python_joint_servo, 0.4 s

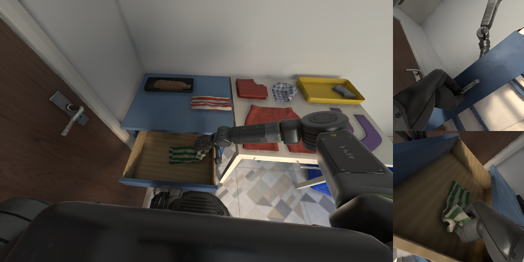R joints 72 22 -117 91 65 -24 -7, 382 6 693, 10 -7 -99, 6 100 -7, 0, tips 16 43 122, 19 58 125, 4 58 125, -13 54 122, -28 56 109. L joints -32 25 -50 82 -132 -82 138, 151 151 690, 89 2 -45, -45 2 -89, 0, tips 15 -40 124, 18 -50 125, 5 -48 123, -13 -50 121, -29 -52 109. Torso joints 297. Base. Head 5 55. Camera 80 6 1374, 54 5 -84, 9 -100 0
right.servo_j([1.262, 0.385, -2.037, 1.587, 1.141, -0.426, -0.128])
right.gripper.move(0.000)
right.move_thumb(0.016, 0.043, 0.122)
right.move_index(0.019, 0.058, 0.125)
right.move_middle(0.004, 0.058, 0.125)
right.move_ring(-0.013, 0.054, 0.122)
right.move_little(-0.028, 0.056, 0.109)
left.servo_j([-0.566, 0.429, -0.871, 1.433, -2.306, -1.428, 2.416])
left.gripper.move(0.000)
left.move_thumb(0.015, -0.040, 0.124)
left.move_index(0.018, -0.050, 0.125)
left.move_middle(0.005, -0.048, 0.123)
left.move_ring(-0.013, -0.050, 0.121)
left.move_little(-0.029, -0.052, 0.109)
torso.move(0.297)
base.move(0.000, 0.000, 0.000)
head.move(0.087, 0.958)

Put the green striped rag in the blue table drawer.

right.servo_j([1.262, 0.395, -2.037, 1.597, 1.134, -0.427, -0.125])
right.gripper.move(0.039)
right.move_thumb(0.015, 0.018, 0.125)
right.move_index(0.021, 0.075, 0.125)
right.move_middle(0.004, 0.074, 0.125)
right.move_ring(-0.013, 0.072, 0.122)
right.move_little(-0.027, 0.074, 0.110)
left.servo_j([-0.567, 0.429, -0.875, 1.429, -2.305, -1.437, 2.437])
left.move_thumb(0.017, -0.070, 0.110)
left.move_index(0.019, -0.033, 0.117)
left.move_middle(0.005, -0.042, 0.120)
left.move_ring(-0.011, -0.043, 0.117)
left.move_little(-0.026, -0.046, 0.107)
